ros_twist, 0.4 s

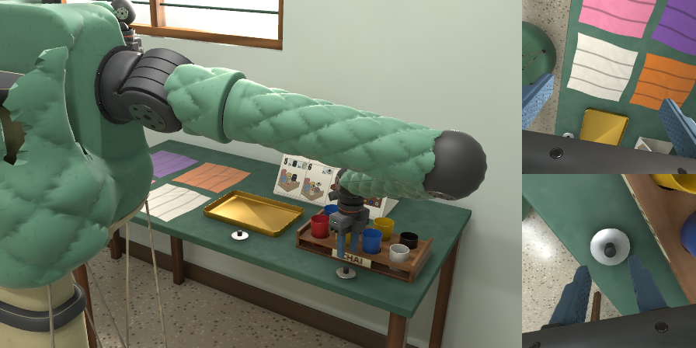R 510 -504 861, 0 0 -100, 91 -42 0, 39. L 679 360 1224, 0 0 -100, 100 -7 0, 110. Base. Camera -738 -871 1626, 82 42 -39, 46 -89 1

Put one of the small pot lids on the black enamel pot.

right_twist: {linear: {x: 0.002, y: 0.000, z: -0.093}, angular: {x: 0.02, y: 0.00, z: 0.00}}
right_gripper: {position: 0.039}
left_twist: {linear: {x: 0.000, y: 0.000, z: 0.000}, angular: {x: 0.00, y: 0.00, z: 0.00}}
left_gripper: {position: 0.110}
cmd_vel: {linear: {x: 0.000, y: 0.000}, angular: {z: 0.000}}
